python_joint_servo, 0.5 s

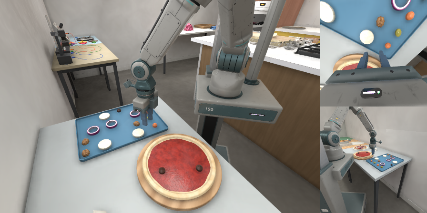R joints 17 37 -43 126 47 35 8, 299 -322 885, 1 1 -100, -97 25 0, 33. Torso joints 544. Base. Camera 771 -159 1285, -81 -19 -56, -22 98 -1
arm.servo_j([0.305, 0.649, -0.759, 2.192, 0.824, 0.616, 0.147])
arm.gripper.move(0.033)
torso.move(0.544)
base.move(0.000, 0.000, 0.000)

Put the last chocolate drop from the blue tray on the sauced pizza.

arm.servo_j([0.567, 0.774, -0.807, 1.995, 0.837, 0.743, 0.194])
